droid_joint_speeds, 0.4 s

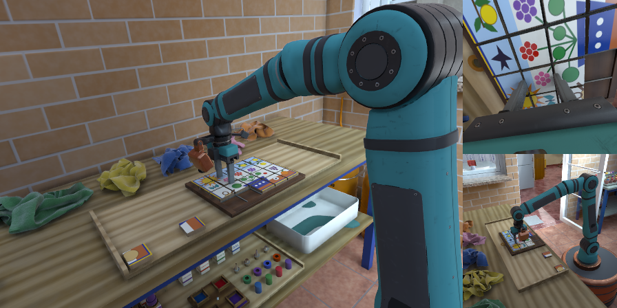R joints 3 6 105 0 69 -98, 697 -31 50, 0 0 -100, -100 -8 0, 55. Camera -20 380 457, 79 -49 -37, -55 -83 -9

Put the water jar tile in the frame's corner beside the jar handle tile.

[0.00, -0.01, -0.01, 0.00, 0.02, 0.00, 0.38]
